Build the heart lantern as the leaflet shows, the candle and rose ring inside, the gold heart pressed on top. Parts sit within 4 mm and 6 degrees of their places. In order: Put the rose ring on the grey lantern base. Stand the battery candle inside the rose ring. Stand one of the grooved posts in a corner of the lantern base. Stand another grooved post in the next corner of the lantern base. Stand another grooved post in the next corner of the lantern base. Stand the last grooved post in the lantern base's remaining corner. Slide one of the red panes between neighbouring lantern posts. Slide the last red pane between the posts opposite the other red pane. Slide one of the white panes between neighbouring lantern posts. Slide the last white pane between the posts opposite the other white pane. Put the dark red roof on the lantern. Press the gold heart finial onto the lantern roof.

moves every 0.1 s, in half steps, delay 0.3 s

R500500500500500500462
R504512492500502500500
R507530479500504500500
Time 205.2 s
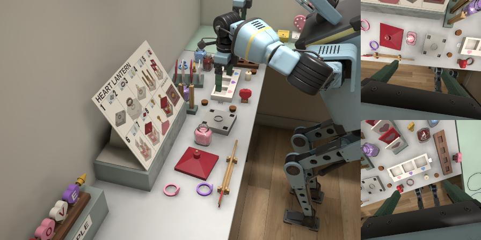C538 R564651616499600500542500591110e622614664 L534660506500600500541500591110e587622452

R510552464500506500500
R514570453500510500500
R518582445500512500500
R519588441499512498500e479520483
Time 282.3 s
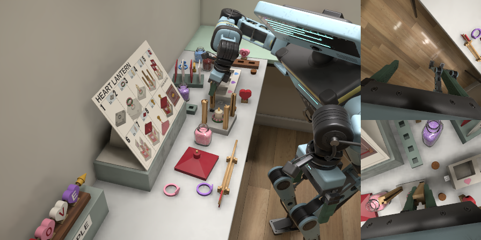C538 R528694541475596512542500591018e551644612 L570660372500600500477500597110e645621362

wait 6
R500506500500498500500
R499512498
R499512498500498500500
R499510498
R502510499
R502508499
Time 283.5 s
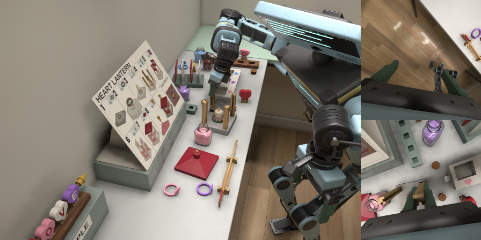C538 R527696541475596511541500591018e551645612 L570660372500600500477500597110e645621362

R500506500500498500500
R500508500
R500508500
R500508500500504500500
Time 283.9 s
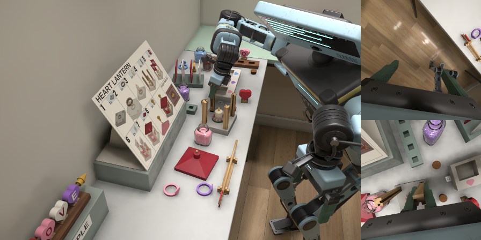C538 R527698541475596511541500591018e550646611 L570660372500600500477500597110e645621362

R500508500
R500508500500500500500
R500506500
R500502500
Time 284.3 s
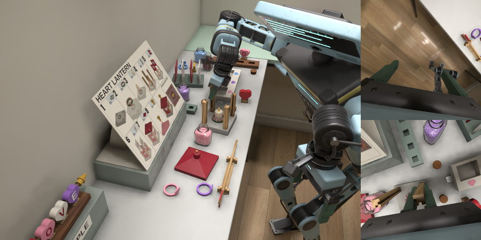C538 R527699541475596511541500591018e550647611 L570660372500600500477500597110e645621362

hold
hold
R500504500
R500508500
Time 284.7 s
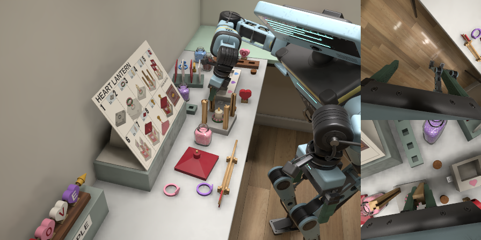C538 R527701541475596511541500591018e550647611 L570660372500600500477500597110e645621362

R500512500
R500514500
R500512500
R502510499
hold
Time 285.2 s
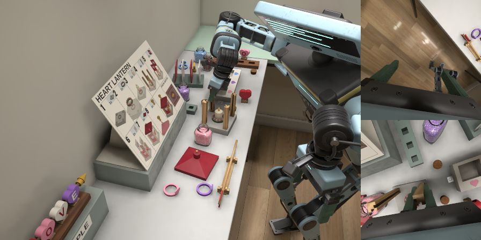C538 R527702541475596511541500591018e550648611 L570660372500600500477500597110e645621362

R500502500500498500500
hold
hold
R500504500
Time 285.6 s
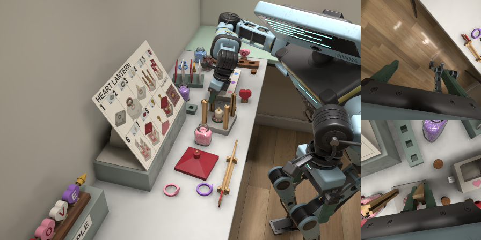C538 R527704541475596512541500591018e550649611 L570660372500600500477500597110e645621362

R500506500
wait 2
R500508500500500500512
hold
R500506500
hold
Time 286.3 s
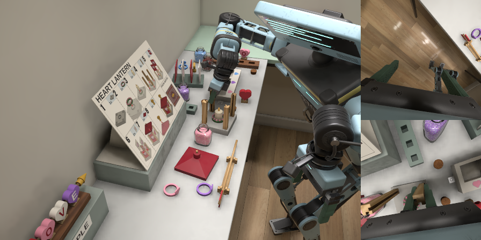C538 R527704541474596511540500592018e550649612 L570660372500600500477500597110e645621362

hold
hold
hold
hold
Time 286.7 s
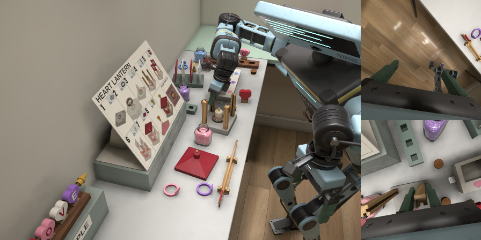C538 R527705541475596511540500592030e550650612 L570660372500600500477500597110e645621362

R500476500
R500450500
R498426501500502500500e507464502
R495416507499504498500e511460504
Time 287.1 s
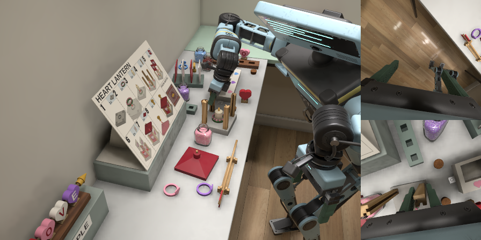C538 R527705541475596511540500592030e550650612 L570660372500600500477500597110e645621362

R492424516499508498500e515468509
R487442531499516496500
R477460554498526494500
R467472575495536494500
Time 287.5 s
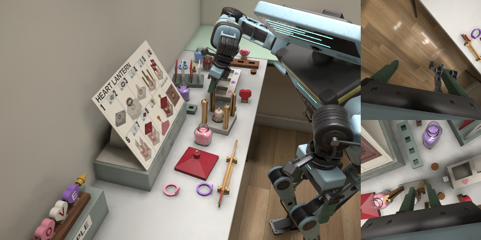C538 R527688542475596511542500591030e551643612 L570660372500600500477500597110e645621362

R463482588495544494500
R461486595494548492500
R459488596494548492500e536508533
R458490595495548494500
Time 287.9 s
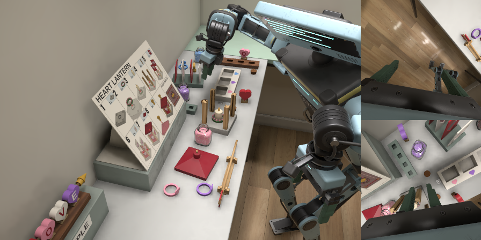C538 R521680555482598513561501579030e557642618 L570660372500600500477500597110e645621362

R458488595493548495500
R458488595492548496500
R458488595490548497500
R457488593492548499500
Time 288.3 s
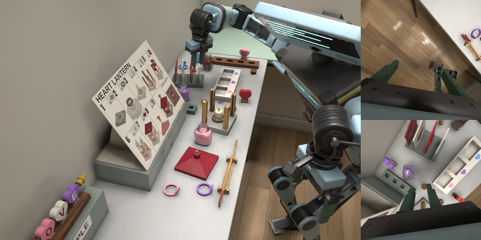C538 R511677579494599512588500547030e565645626 L570660372500600500477500597110e645622362

R456492592492548499500
R456496589492546499500e498490497
R459508574494536499500e496492495
R464520554497526502500
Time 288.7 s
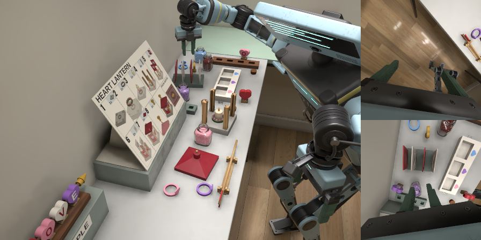C538 R502675597499600506599500517030e567646627 L570660372500600500477500597110e645622362

R469540535498516501500
R472552520498508501500
R477552510
R484544505
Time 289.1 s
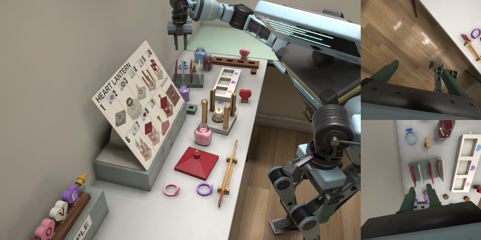C538 R494677612500600500600500491030e566646626 L570660372500600500477500597110e645621362

R487534503501500502500
R491524502
R494514499
R497508500
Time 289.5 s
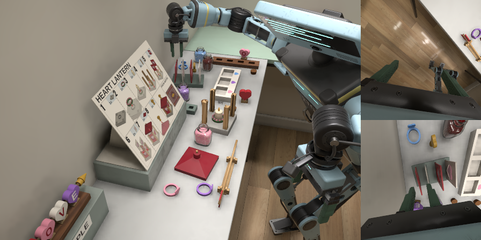C538 R489688614500600500599500489030e564649625 L570660372500600500477500597110e645621362

hold
hold
R500500500
hold
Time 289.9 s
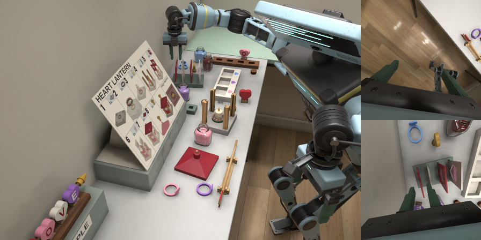C538 R488691614500600500599500489030e564650625 L570660372500600500477500597110e645621362

hold
R498508497500500500497
R493516495500500500497
R491524495
R492528496
R495532497
R499532498
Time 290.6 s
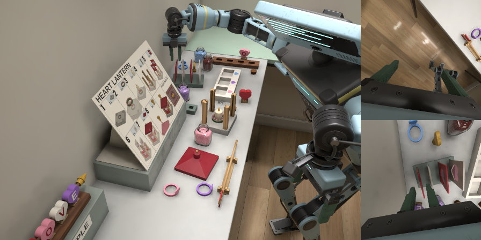C538 R487693614499600500599501489027e563650625 L570660372500600500477500597110e645621362

R500528500
R501524502
R500520500
R500514500
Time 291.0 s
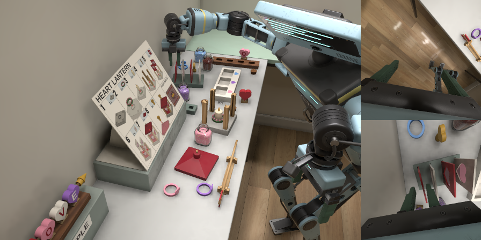C538 R486699613500600500599500489027e562652624 L570660372500600500477500597110e645621362

R500508500
R500506500
hold
hold
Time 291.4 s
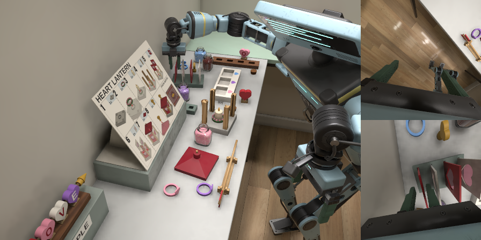C538 R486704613500600500599500489027e563653625 L570660372500600500477500597110e645621362

hold
R500500500500498500473
hold
hold
hold
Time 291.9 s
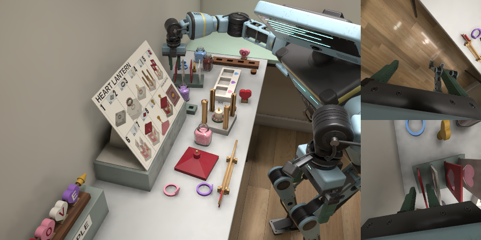C538 R486704613500600500599500489027e563654625 L570660372500600500477500597110e645621362

hold
hold
hold
hold
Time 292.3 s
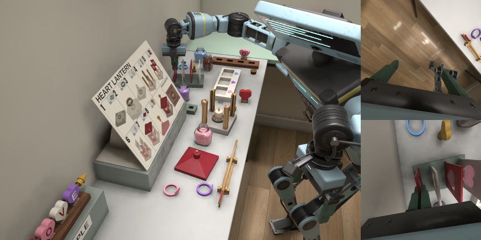C538 R486705613500600500600500490003e563654625 L570660372500600500477500597110e645621362

R500488500
R500478500
R500466500
R500458500
R504454499
R509454498
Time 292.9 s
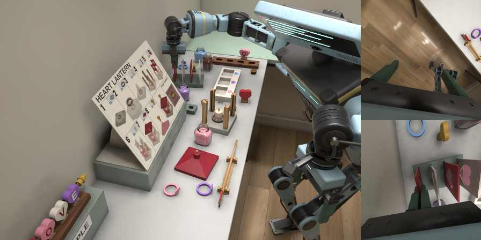C538 R486700613500600500600500490003e563653625 L570660372500600500477500597110e645621362

R513452497
R515450496e507480502
R516446495
R519444492499502498500
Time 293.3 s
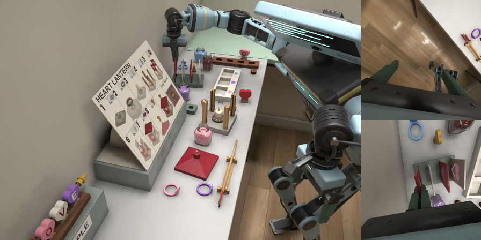C538 R488690613499600500600501490003e563650625 L570660372500600500477500597110e645621362

R524444486
R526446474
R528454452502504499500
R531466429502508499500
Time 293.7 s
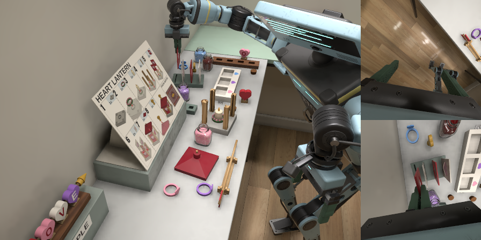C538 R492679612500600500599500489003e564647625 L570660372500600500477500597110e645621362

R534478411500510500500
R535486403499512498500e494488492
R534490399499512498500e491484489
R534490399500512500500
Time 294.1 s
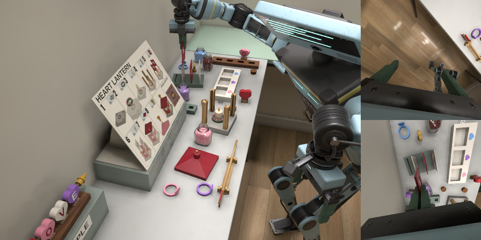C538 R499670600500600501599500485003e565644625 L570660372500600500477500597110e645621362

R536492397500510500500
R536492397499510498500
R533492397497512500500
R533492397497512500500e470476462
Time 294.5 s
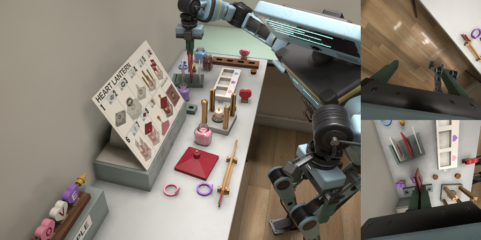C538 R507668577500600501597500476003e563642623 L570660372500600500477500597110e645621362

R536492397500512500500e468472457
R535492400500512500500e467472452
R530498407500510500500e469476451
R526504418500510500500e471484454
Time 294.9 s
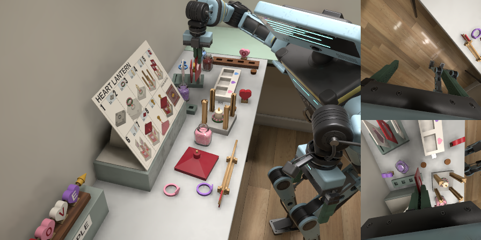C538 R514666555500600500595500468003e557638616 L570660372500600500477500597110e645621362

R521510437499508498500e477490462
R517512453497504500500e486494476
R510510471498502501500
R506508485500502500500
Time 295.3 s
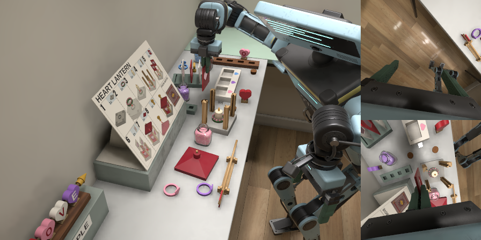C538 R521666535500600501592500461003e550633605 L570660372500600500477500597110e645621362

hold
hold
hold
hold
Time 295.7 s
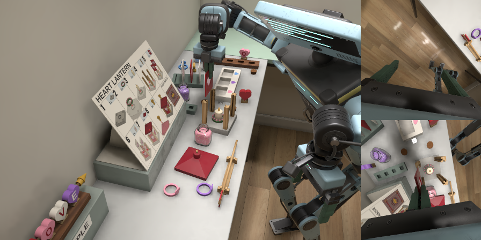C538 R523669530500600500591500459003e547632601 L570660372500600500477500597110e645621362

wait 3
R502506499
R502512499
R502514499
R502512499
R500508500500502503500
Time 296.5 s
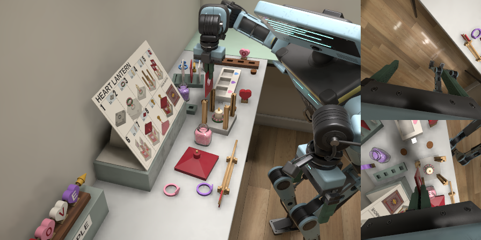C538 R523670530500600500591500459003e547632601 L570660372500600500477500597110e645621362

R500506500
R500508500
R500508500
R500508500
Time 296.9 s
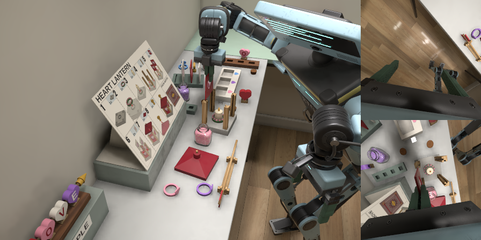C538 R524672530499600500591501458003e547633602 L570660372500600500477500597110e645621362

R500508500
R500508500
R500508500
hold
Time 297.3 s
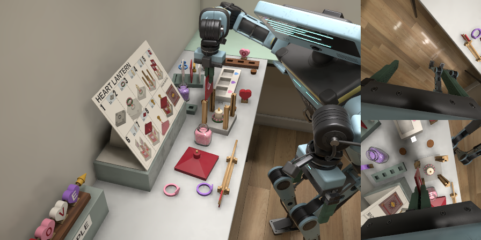C538 R524674530499600500591501458003e547634602 L570660372500600500477500597110e645621362

hold
R500500500
hold
R500502500
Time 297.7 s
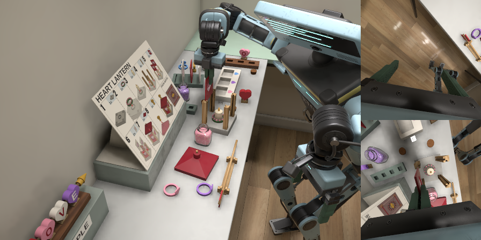C538 R524675530499600500591501458003e547635602 L570660372500600500477500597110e645621362

R500516500
R500534500
R500550500
R500562500e499520508
R501566502
R501562502
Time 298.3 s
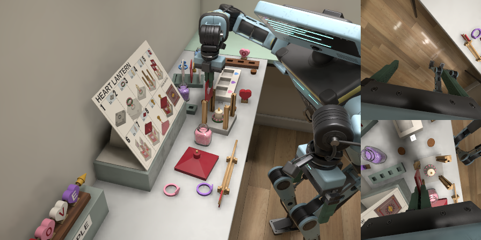C538 R524682530499600500591501458003e546638603 L570660372500600500477500597110e645621362

R500554500
R500544500
R500530500
R500520500
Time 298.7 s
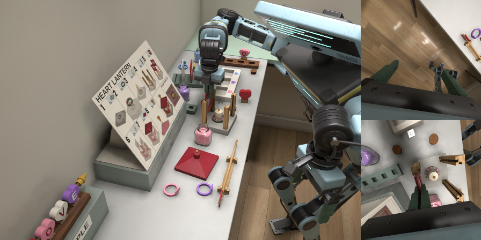C538 R524694530499600500591501458003e546642604 L570660372500600500477500597110e645621362

R500516500
R500512500
hold
hold
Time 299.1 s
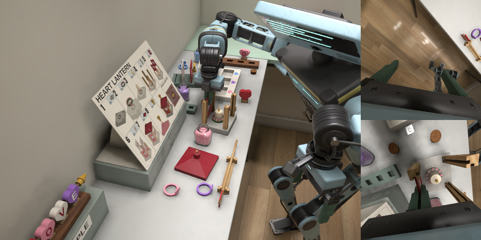C538 R523700530499600500591501458003e545645604 L570660372500600500477500597110e645621362

R500508500500500500517
hold
R500504500
hold
hold
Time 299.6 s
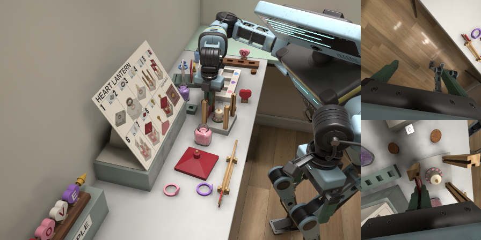C538 R524701530499600500591501458018e545646604 L570660372500600500477500597110e645621362

hold
R500478500500500500507
R500452503
R499436508500498500500e509472505
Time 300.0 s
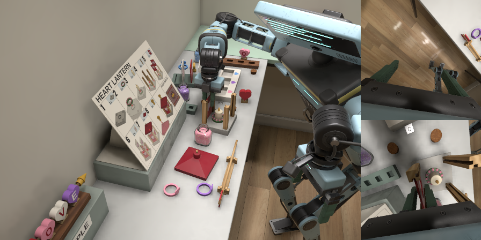C538 R524701530499600500591501458020e545646604 L570660372500600500477500597110e645621362

R497434518e514470512
R492446535502496499500
R488462553502494499500
R484480577499492498500
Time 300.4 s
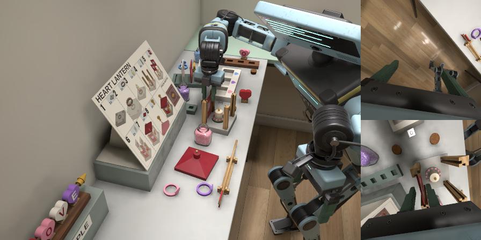C538 R523692531499600500591501459027e546642605 L570660372500600500477500597110e645621362

R482492596499488498500
R481500605500488500500
R481504605500488500500e554518554
R481508605502488499500e551520548
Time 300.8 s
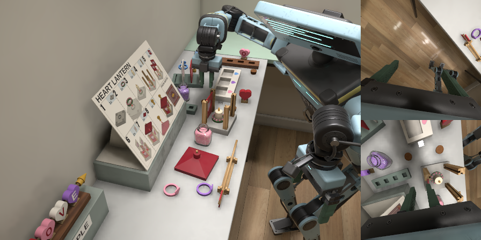C538 R521683542499600500593500463027e552641612 L570660372500600500477500597110e645621362

R480510606502488499500e548520541
R478510604500488500500
R480510603500488500500
R481510605500488500500
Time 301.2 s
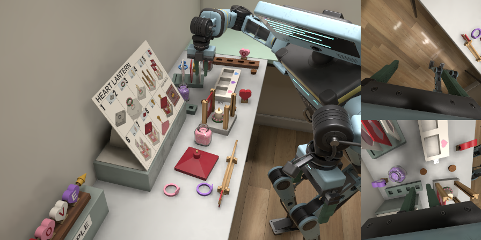C538 R517684565500600500596500472027e564646624 L570660372500600500477500597110e645621362

R480510603501490502500
R482512593501490502500
R485512584500490500500
R487512567500492500500
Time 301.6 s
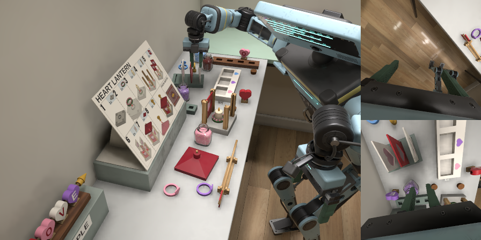C538 R512686588500600499598500481027e573650632 L570660372500600500477500597110e645621362

R490512549503494500500
R494508531503496500500
R497504518
hold
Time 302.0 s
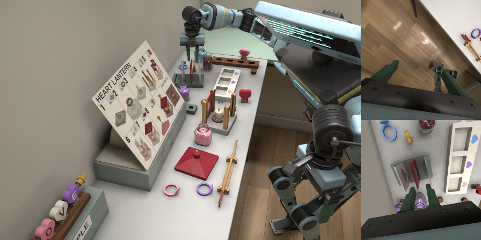C538 R508689607500600499599500487027e578653634 L570660372500600500477500597110e645621362

hold
hold
hold
hold
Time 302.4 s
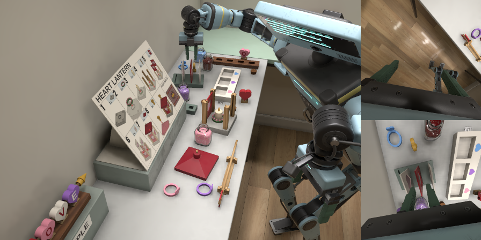C538 R507690611500600500599500489027e579653635 L570660372500600500477500597110e645621362

R498514501
R498528501
R501542502
R500546500
R500542500
